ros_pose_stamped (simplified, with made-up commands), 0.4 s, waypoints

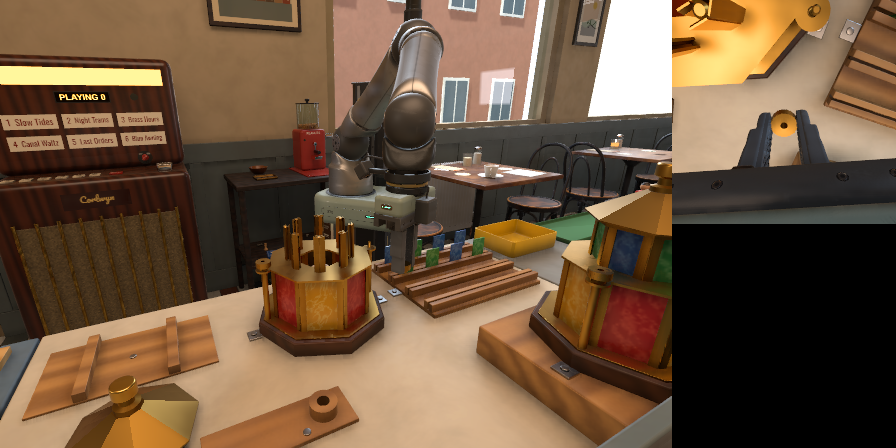R 542 334 118, 0 0 -100, -98 22 0, 22. Base. Camera 1059 485 362, -84 -45 -32, -46 89 -2
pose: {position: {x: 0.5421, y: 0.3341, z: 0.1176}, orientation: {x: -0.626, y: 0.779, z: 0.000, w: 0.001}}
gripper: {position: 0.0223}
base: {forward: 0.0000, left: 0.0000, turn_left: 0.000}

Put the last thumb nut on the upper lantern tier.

pose: {position: {x: 0.5243, y: 0.3021, z: 0.1444}, orientation: {x: -0.882, y: 0.470, z: -0.001, w: -0.001}}
gripper: {position: 0.0002}
